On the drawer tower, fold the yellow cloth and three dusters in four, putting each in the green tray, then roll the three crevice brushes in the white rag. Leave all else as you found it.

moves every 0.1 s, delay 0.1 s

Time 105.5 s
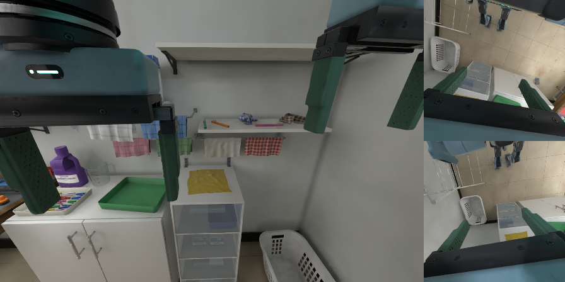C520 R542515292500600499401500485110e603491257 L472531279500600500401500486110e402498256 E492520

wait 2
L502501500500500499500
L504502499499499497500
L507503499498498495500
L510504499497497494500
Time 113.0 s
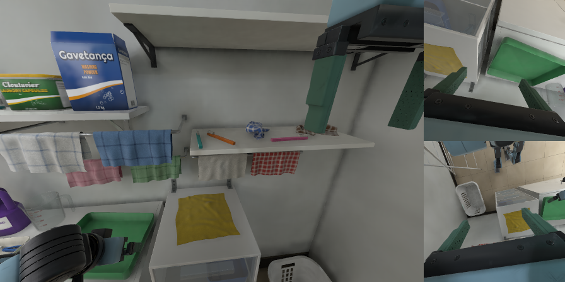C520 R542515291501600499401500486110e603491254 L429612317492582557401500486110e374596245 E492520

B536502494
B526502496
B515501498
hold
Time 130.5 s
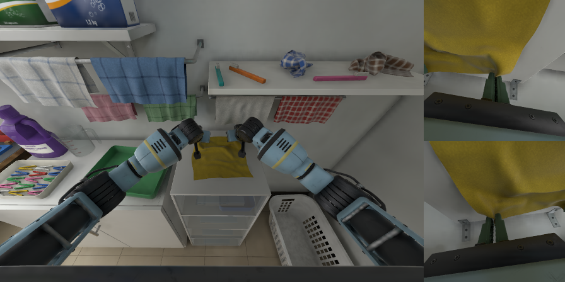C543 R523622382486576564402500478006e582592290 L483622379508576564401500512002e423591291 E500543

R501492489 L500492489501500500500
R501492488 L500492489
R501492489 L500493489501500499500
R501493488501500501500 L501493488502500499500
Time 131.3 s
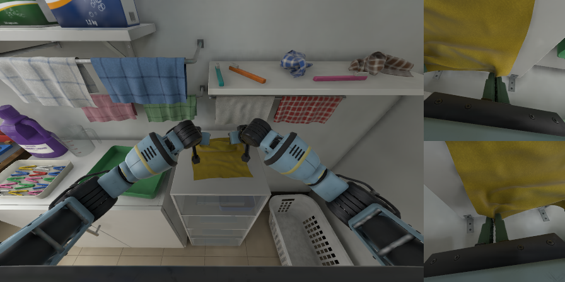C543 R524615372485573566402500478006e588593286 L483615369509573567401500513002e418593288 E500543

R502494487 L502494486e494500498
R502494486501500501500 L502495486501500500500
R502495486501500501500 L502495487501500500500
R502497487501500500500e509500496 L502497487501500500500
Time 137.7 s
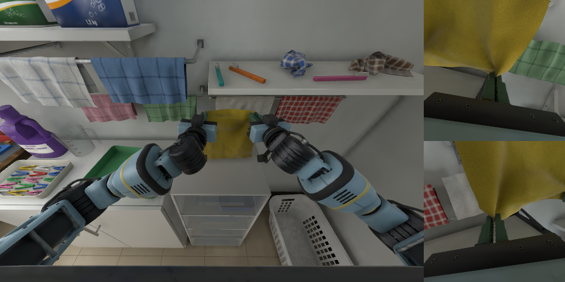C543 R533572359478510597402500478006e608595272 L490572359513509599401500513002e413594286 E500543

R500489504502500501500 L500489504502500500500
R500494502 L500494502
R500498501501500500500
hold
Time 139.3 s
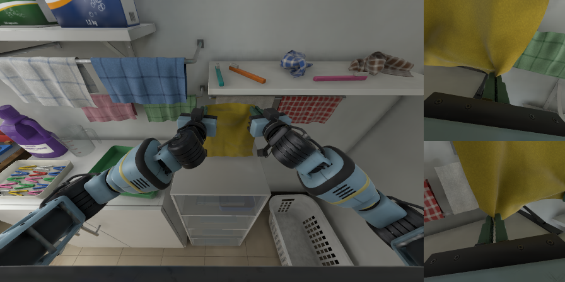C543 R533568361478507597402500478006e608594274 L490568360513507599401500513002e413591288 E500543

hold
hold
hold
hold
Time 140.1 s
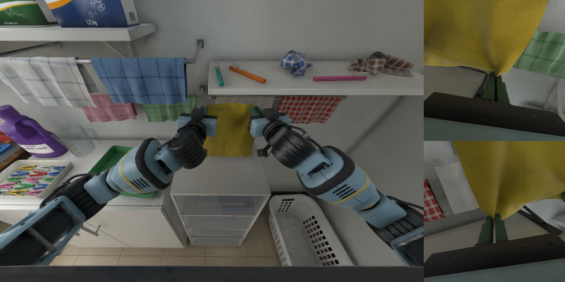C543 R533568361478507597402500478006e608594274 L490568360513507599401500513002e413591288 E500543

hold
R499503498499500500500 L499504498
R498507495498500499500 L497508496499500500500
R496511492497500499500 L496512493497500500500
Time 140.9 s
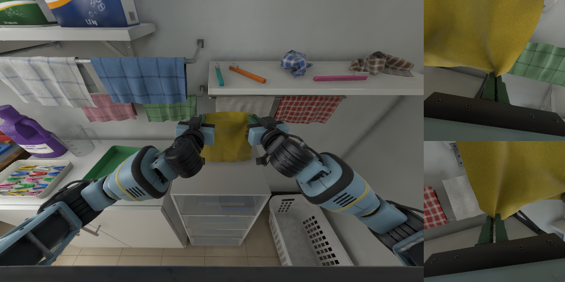C543 R531575356478513597402500478006e608595272 L488575355513513598401500513002e411594285 E500543

R500516485496500499500 L500516485496500500500
R500515484496500499500 L500515484496500501500e498505495
R500515484495500500500 L500515483496500501500e498504496
R499515483495500500500 L500515484496500501500
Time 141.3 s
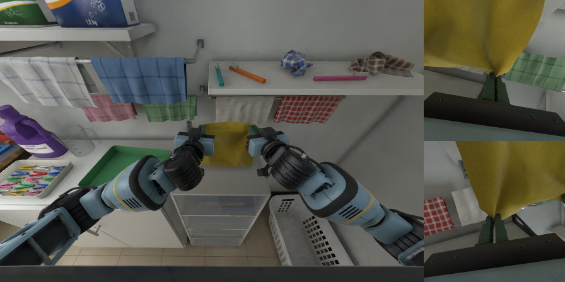C543 R532581349478519596402500478006e610598269 L488581349513519597401500513002e410598283 E500543

R500515484496500499500 L500515484495500501500
R500514484496500499500 L500514484495500500500
R500515484495500499500 L501515483495500500500
R500515484495500499500 L501515484495500501500
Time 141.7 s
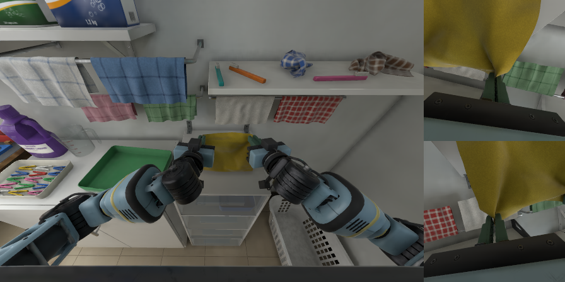C543 R532588342479525594402500478006e611600265 L488588342513525596401500513002e410601280 E500543

R500515484495500498500e504501494 L500515484495500501500
R500515484495500499500e503501495 L500515484495500501500
R500515484495500499500e502502494 L500515483495500501500
R500515484495500499500 L501515483495500501500
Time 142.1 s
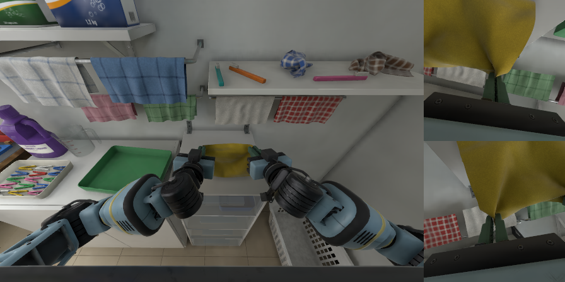C543 R532594335479533592403500478006e613600262 L488594334512532594401500513002e410604277 E500543

R500514484495500499500 L500514484495500501500
R500514484495500499500 L500514485495500501500e500505495
R500512486496500499500 L500513486496500500500e500504496
R499510489497500499500 L500510489497500500500e500504496
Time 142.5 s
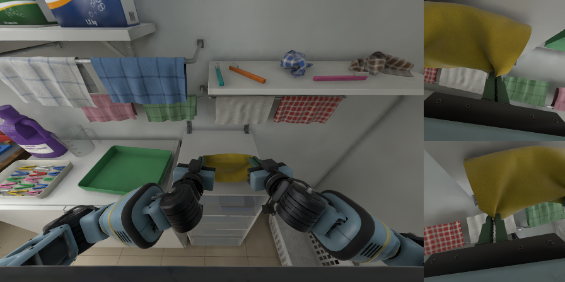C543 R532600328479539590403500478006e613602259 L488600328512539591401500513002e410607274 E500543

R500507492497501499500 L500507492497500500500e501503496
R500504495 L500504496
hold
R500501500 L500501500
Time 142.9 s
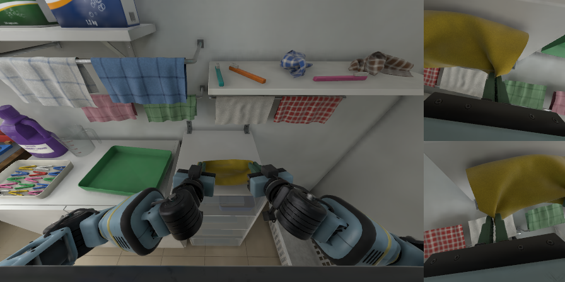C543 R532603325481542588402500478006e613603258 L488603325512542590401500513002e410608273 E500543

hold
hold
R500502503498499500500 L500502502498500501500
R499504505496499499500 L500504505496500501500
R500507509495500499500 L499507509494499501500
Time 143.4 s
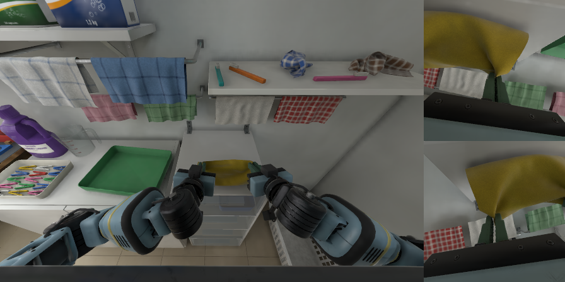C543 R532603326480544587403500478006e613603258 L488603325512544589401500513002e410608273 E500543

R500510511493500499500 L499509511493499501500
R500511513491500498500 L499511512492500501500
R500512514491500498500 L499512513491500501500
R499513514492500498500 L499513514491500501500
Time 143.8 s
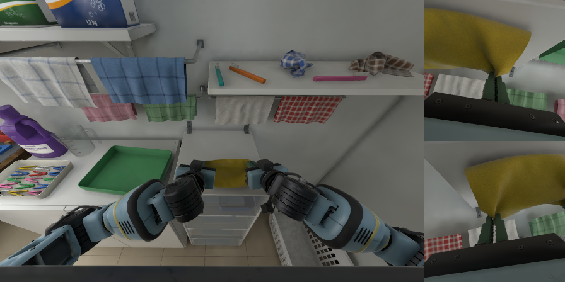C543 R532607331481554582402500478006e611602261 L488608330510553584401500512002e412607274 E500543

R500514514492500498500 L499514514491500501500
R500515515492500498500 L500514514492500501500
R500515515492500499500 L500514515492500501500e503495506
R500515514492500499500 L500515515492500501500e503495506
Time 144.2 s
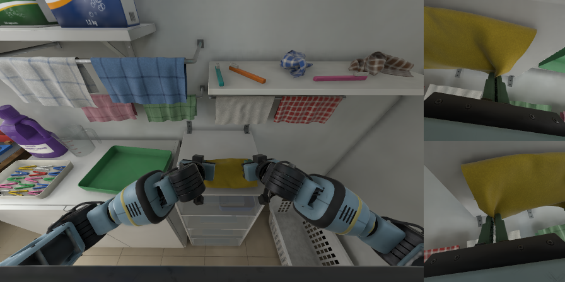C543 R531614337483564575403500478006e608601266 L488614336509564576401500512002e413606276 E500543

R501515514493500499500 L499516514493500501500e503496505
R500515513494500498500 L500515512494500501500
R500514511494500498500e495497508 L500514511495500501500
R500512508495500499500e497497506 L500511508496500500500
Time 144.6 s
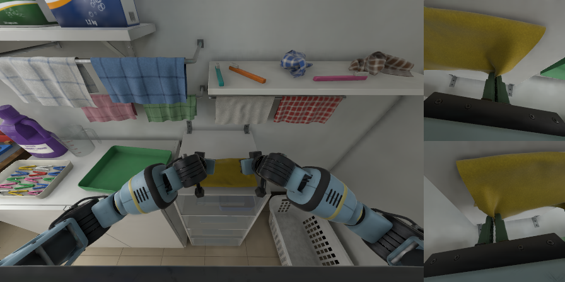C543 R531620343485572568402500478006e605601269 L488620342508571569401499512002e414605278 E500543

R500508506497500500500 L500509506497500500500
R500505502
hold
hold
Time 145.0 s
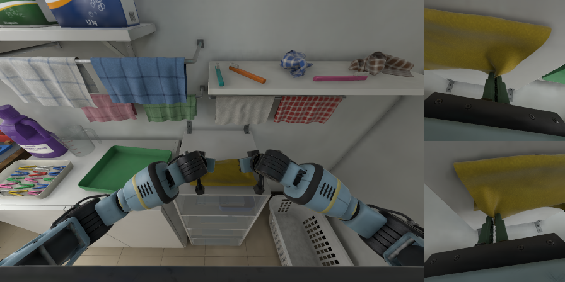C543 R531623345485574565403500478006e604600271 L488623344508574567401500512002e416605279 E500543

hold
R500502501 L500503501499500500500
R500505502 L500505502
R499507502499500499500 L500507504498500500500
R499508503 L500508505498501500500
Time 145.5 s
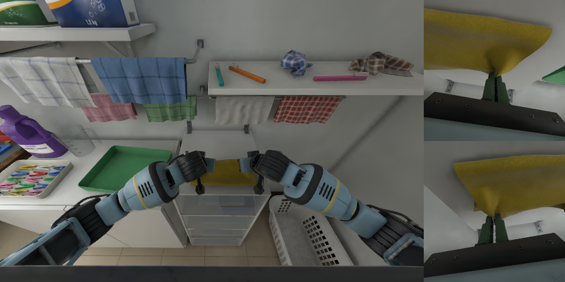C543 R531624345485574565403500478006e604601271 L488624345508574566401500512002e416605279 E500543

R499509503 L500509505498501500500
R500510503499500500500 L500509505
R500507503 L501507504499500500500
R500504502 L500505503
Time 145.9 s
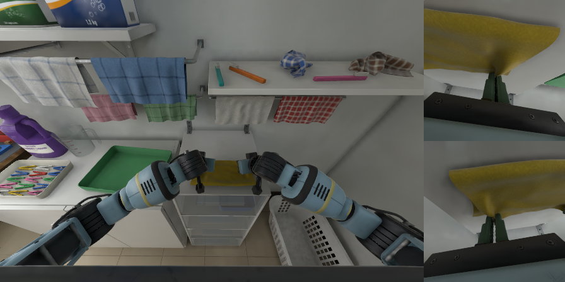C543 R531628346485575564402500478006e603602271 L488628347508576564401500513002e416605279 E500543

R500503501 L500503502499500500500
hold
hold
hold
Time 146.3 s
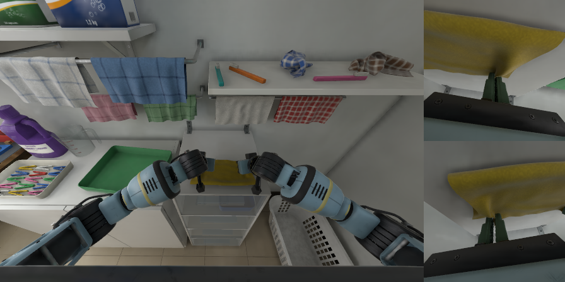C543 R531630347485575564403500478006e603602271 L488630348508577563401500513002e417605279 E500543

R500500500500500500497 L500500500500500500510
R501500500500500500505 L499500500500500500509
R503500500 L498500500
R504500500500500500508 L498500500501500500508
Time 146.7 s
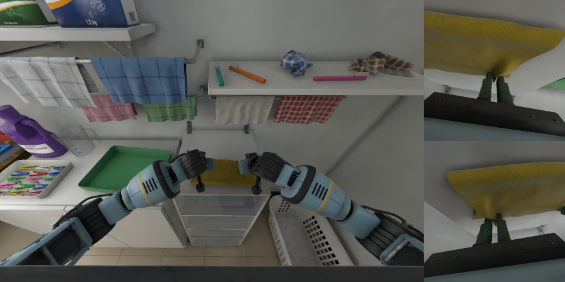C543 R531630347485575564403500478011e603602271 L488630348508577563401500513011e417605279 E500543

R504500500 L497500500
R504500500500500500508 L497500500500500500514
R504500500 L497500500
R504500500500500500508 L497500500500500500507
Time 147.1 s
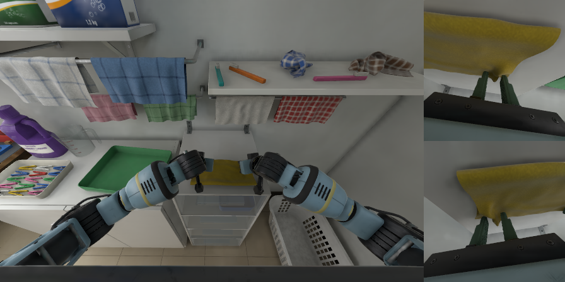C543 R533630347485575564403500478027e604602270 L487630348508577564401500513026e416605278 E500543

R504499500 L497500500
R503499500500500500507 L497499500500500500506
R503500500 L497499500
R503500500500500500504 L497500500500500500503
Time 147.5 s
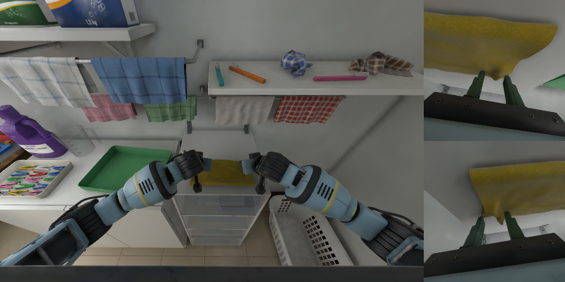C543 R534629347485575564403500478042e605601269 L485629348508577564401500513039e415605278 E500543

R503500500 L498500500
R502500500 L498499500
hold
R501500500
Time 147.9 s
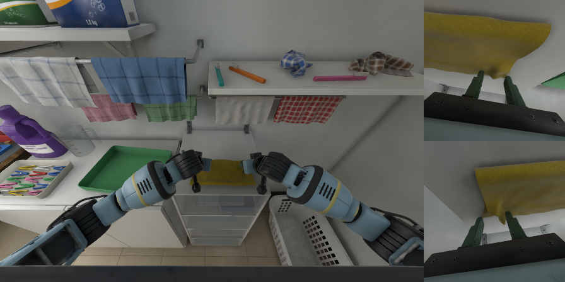C543 R535629347485575564403500478046e606601269 L484629348508577564401500513042e414605278 E500543

hold
hold
R499494499 L500494500
R499487498 L500487499500500500504
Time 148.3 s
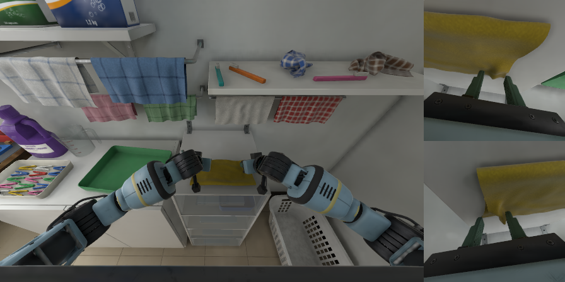C543 R536629347485575564403500478046e606601269 L484629348508577564401500513042e414605277 E500543

R500481497 L500481497
R501479497499501500503 L500480496500499500503
R503478496 L497479495
R506479495498501499504 L493479495499500500503e493491506
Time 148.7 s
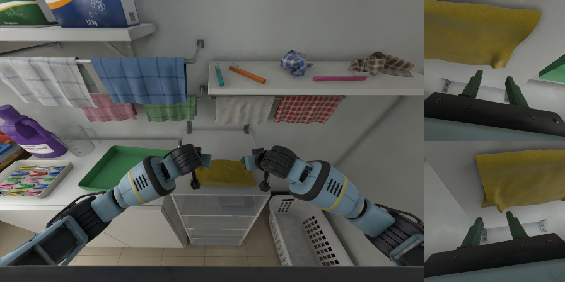C543 R536621346486576564402500478049e607599270 L484621346508577564401500512049e414603279 E500543

R510481495498501499500e508488504 L486481494
R514482495499501500503 L480482494499500500504
R519484494499501500500 L475484493498500500500
R522486493498501499503 L471486493
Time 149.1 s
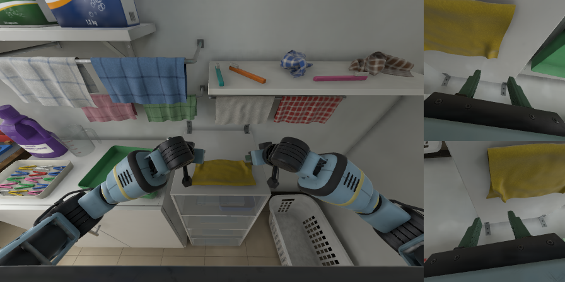C543 R541613343487577562402500480056e610594271 L477613344508577563401500512056e409600280 E500543

R524489494498501499500 L468489493
R525492495498501500500 L467492493499500500504
R522496495499501500500 L471496494
R517498496 L478498496
